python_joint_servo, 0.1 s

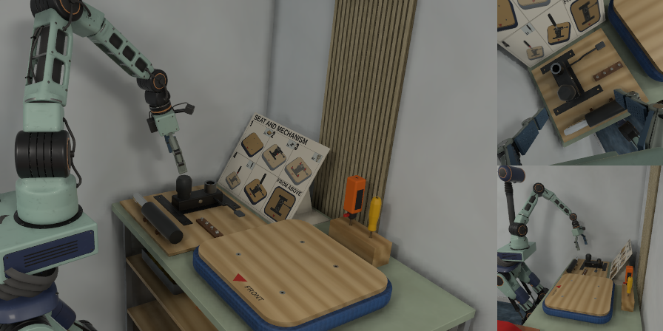R joints -61 32 -42 111 22 30 31, 516 197 913, 31 -4 -95, -36 -93 -8, 138. Torso joints 325. Base. Camera -390 -1142 1563, 62 69 -37, 76 -65 6
arm.servo_j([-1.063, 0.556, -0.732, 1.941, 0.386, 0.527, 0.534])
arm.gripper.move(0.138)
torso.move(0.325)
base.move(0.000, 0.000, 0.000)

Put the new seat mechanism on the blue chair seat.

arm.servo_j([-1.076, 0.603, -0.699, 1.917, 0.347, 0.464, 0.477])
